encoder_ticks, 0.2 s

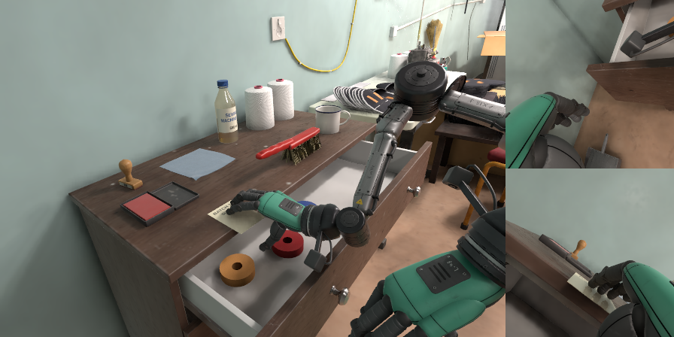R joints -40 125 38 115 7 -83 122, 672 -358 122, 58 -40 -71, 58 -40 71, 89, tips 15 -5 124, 21 99 125, 4 99 125, -12 99 122, -28 99 105. L joints 94 10 -66 114 39 -115 80, 491 -70 160, 0 0 -100, -100 0 0, 96, tips 15 12 123, 21 -106 124, 4 -106 125, -13 -107 122, -28 -104 102. Torso joints 67. Camera 670 156 525, -3 -89 -46, -100 6 -6
1595,3470,2480,3351,2133,1109,3439,89,15,-5,124,21,99,125,4,99,125,-12,99,122,-28,99,105,3122,2158,1297,3348,2496,735,2960,96,15,12,123,21,-106,124,4,-106,125,-13,-107,122,-28,-104,102,67

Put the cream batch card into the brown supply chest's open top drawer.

1593,3474,2482,3367,2136,1091,3441,87,15,-5,124,21,97,126,4,97,126,-12,99,122,-28,99,106,3122,2158,1297,3348,2496,735,2960,96,15,12,123,21,-106,124,4,-106,125,-13,-107,122,-28,-104,102,67
